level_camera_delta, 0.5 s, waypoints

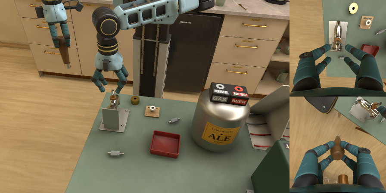R -274 357 688, 0 100 0, 40 0 -91, 11, tips 19 -14 130, 19 13 130, -19 12 130, -19 -13 130. L -95 453 575, 0 100 1, 100 0 -8, 34, tips 19 25 131, 19 -25 131, -19 -25 131, -19 25 131. Camera 1464, 3 65 76, 100 -4 0

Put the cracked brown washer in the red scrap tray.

R501500500500500500489t499508496i504486494m504488495r504513495 L499559497499500500501t500500500i500500500m500500500r500500500
